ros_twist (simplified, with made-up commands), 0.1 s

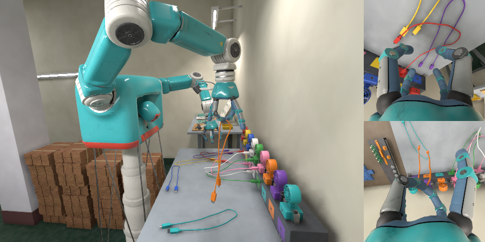R 467 -230 341, -1 0 -100, 74 67 -1, 0, tips 0 -3 109, 75 0 122, 0 4 109, -75 0 122. L 397 287 123, 11 11 -99, -99 1 -11, 60, tips 0 37 123, 36 0 123, 0 -37 124, -36 0 123. Base. Camera 466 -827 465, -22 96 -19, 97 22 -5

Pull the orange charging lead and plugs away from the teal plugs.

right_twist: {linear: {x: 0.000, y: 0.000, z: 0.000}, angular: {x: 0.00, y: 0.00, z: 0.00}}
right_gripper: {position: 0.000}
right_thumb: {thumb_x: 0.000, thumb_y: 0.000, thumb_z: 0.000}
right_index: {index_x: 0.000, index_y: 0.000, index_z: 0.000}
right_middle: {middle_x: 0.000, middle_y: 0.000, middle_z: 0.000}
right_ring: {ring_x: 0.000, ring_y: 0.000, ring_z: 0.000}
left_twist: {linear: {x: 0.000, y: 0.000, z: 0.000}, angular: {x: 0.00, y: 0.00, z: 0.00}}
left_gripper: {position: 0.060}
left_thumb: {thumb_x: 0.000, thumb_y: 0.000, thumb_z: 0.000}
left_index: {index_x: 0.000, index_y: 0.000, index_z: 0.000}
left_middle: {middle_x: 0.000, middle_y: 0.000, middle_z: 0.000}
left_ring: {ring_x: 0.000, ring_y: 0.000, ring_z: 0.000}
cmd_vel: {linear: {x: 0.000, y: 0.000}, angular: {z: 0.00}}
